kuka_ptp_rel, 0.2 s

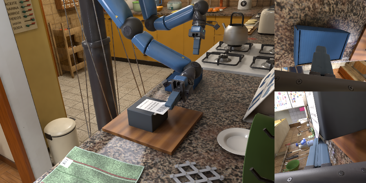R joints -7 29 35 -72 -90 27, 553 -370 95, -1 -96 -27, 0 27 -96, 0. L joints -6 7 107 24 -105 -162, 477 87 156, 6 -40 -91, 6 -91 40, 0. Torso joints 841. Base. Camera 921 -1085 542, -52 74 -43, 83 55 -8

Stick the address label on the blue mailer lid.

R: PTP_REL {A1 0.06, A2 -1.32, A3 3.73, A4 -0.04, A5 -0.66, A6 -2.28}
R: GRIP(0.5)
L: PTP_REL {A1 -0.04, A2 -0.05, A3 0.10, A4 -0.02, A5 -0.02, A6 0.05}
